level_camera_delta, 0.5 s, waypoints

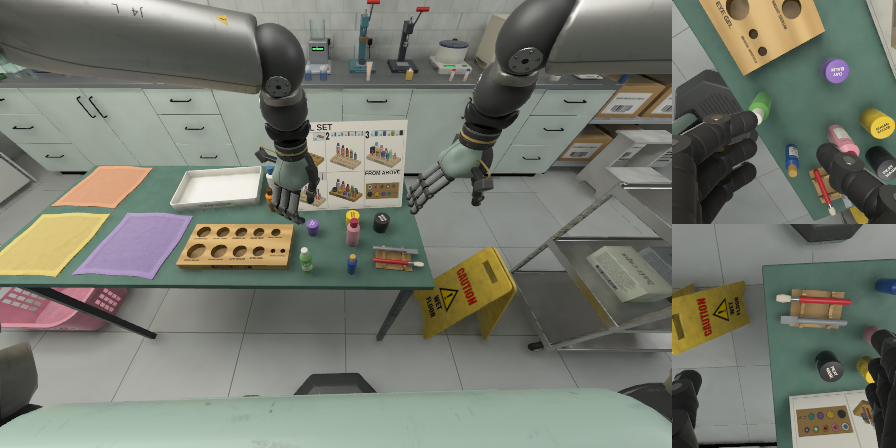R 249 359 370, 0 100 0, -100 0 -2, 126, tips 0 -75 145, 23 74 147, 0 74 147, -23 74 147. L -83 387 377, 0 100 0, 54 0 84, 46, tips 0 35 144, 23 -29 146, 0 -29 146, -23 -29 146. Base. Camera 614, 0 77 64, 100 0 0

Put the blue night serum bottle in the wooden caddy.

R500500500500500500500 L590525464500441500499t500497500i500498501m500498501r500498501
